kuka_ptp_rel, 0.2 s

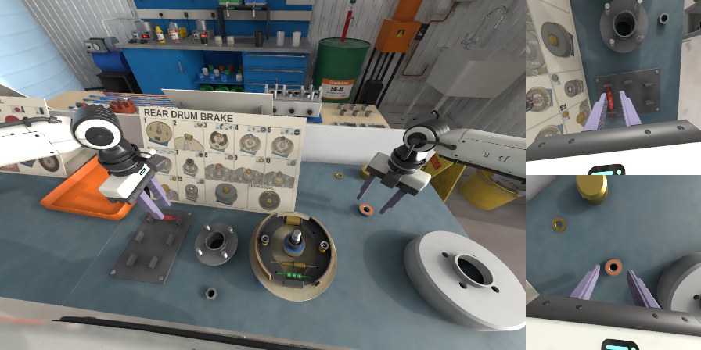R joints 92 50 -107 86 -88 75 -104, 512 -310 56, 0 0 -100, -64 -77 0, 64. L joints 98 71 -104 119 90 -84 -42, 383 321 112, -1 0 -100, -100 0 1, 30. Torso joints 368. Base. Head 6 47. Camera 149 9 537, 68 7 -73, 11 -99 0

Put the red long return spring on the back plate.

L: PTP_REL {A1 -2.68, A2 -0.15, A3 -0.90, A4 -3.84, A5 -1.78, A6 2.81, A7 -3.42}
